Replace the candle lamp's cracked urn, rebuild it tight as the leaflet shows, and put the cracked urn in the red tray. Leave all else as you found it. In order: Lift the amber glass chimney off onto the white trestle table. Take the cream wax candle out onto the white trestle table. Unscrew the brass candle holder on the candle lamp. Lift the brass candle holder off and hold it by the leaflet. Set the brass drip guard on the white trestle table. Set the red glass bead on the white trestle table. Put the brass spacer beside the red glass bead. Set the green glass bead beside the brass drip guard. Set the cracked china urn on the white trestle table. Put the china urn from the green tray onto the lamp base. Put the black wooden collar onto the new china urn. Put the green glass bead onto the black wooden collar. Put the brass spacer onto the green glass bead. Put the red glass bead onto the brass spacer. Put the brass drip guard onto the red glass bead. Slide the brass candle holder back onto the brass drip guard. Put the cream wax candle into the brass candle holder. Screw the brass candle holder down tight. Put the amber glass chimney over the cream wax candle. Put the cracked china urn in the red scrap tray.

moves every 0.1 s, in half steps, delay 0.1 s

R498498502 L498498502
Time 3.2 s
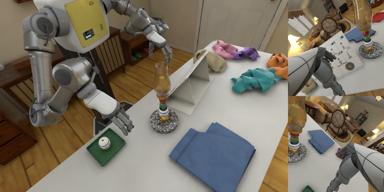C545 R462609332500600500585500447104t509490633i525612635m507613635r489613631e375615355 L511612440500600500415500553104t509510633i525388635m506387635r489387631e519604525

hold
Lr499511501
Lr499545493
Li501500500r500563468
Lr501553444
Lr502524450
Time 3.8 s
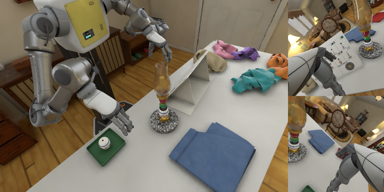C545 R462609332500600500585500447104t509490633i525612635m507613635r489613631e375615355 L510612440500600500415500553104t509510633i525388635m506387635r487433622e519604525

hold
hold
Lr500499498
hold
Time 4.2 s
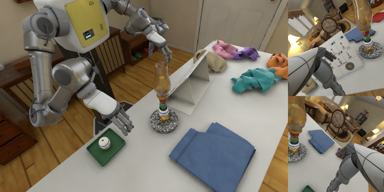C545 R462609332500600500585500447104t509490633i525612635m507613635r489613631e375615355 L511612440500600500415500553104t509510633i526388635m506387635r489456572e519604525

Rr500489501
Rr499455493
Ri501500500r499437468
Rr500447443
Rr500477450
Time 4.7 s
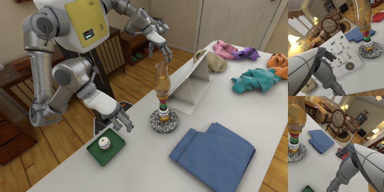C545 R462609332500600500585500447104t509490633i526612635m507613635r488547599e375615355 L511612440500600500415500553104t509510633i526388635m506387635r489456571e519604525

Rr501496473
hold
Rr501500498
R500492504 L500494502
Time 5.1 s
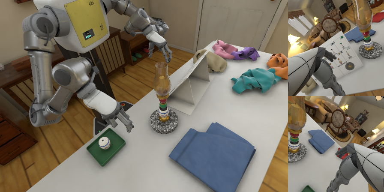C545 R462609332500600500585500447104t509490633i526612635m507613635r489543572e375615355 L511612440500600500415500553104t509510633i526388635m506387635r489456571e519604525

R500478504e504480498 L500480502e500480502
R500462502e502462500 L500462504e500462502
R498452502e502454500 L498452504e500454502
R498454504e502456500 L498454504e500456500
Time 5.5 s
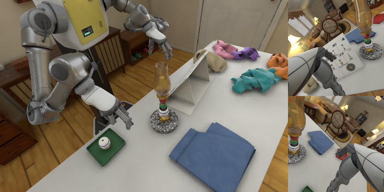C545 R463603332500600500585500447104t509490633i526612635m507613635r489543571e375610354 L511606440500600500415500553104t509510633i526388635m506387635r489456571e519600525

R500460502e500460502 L498462502e500458504
R500474502e500474502 L500476502e500472504
hold
hold
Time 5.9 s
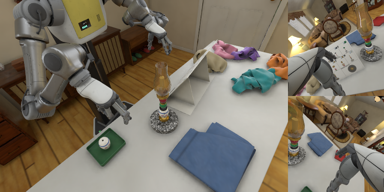C545 R462596332500600500585500447104t509490633i526612635m507613635r489543571e375602355 L511600440500600500415500553104t509510633i526388635m506387635r489456571e519591525

hold
hold
hold
Re491488489
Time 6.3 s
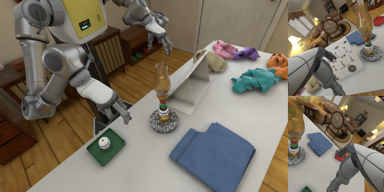C545 R462596332500600500585500447104t509490633i526612635m507613635r489543571e375602355 L511600440500600500415500553104t509510633i526388635m506387635r489456571e519591525

Re466464467
Re451444450
Re448432448
Re451426450
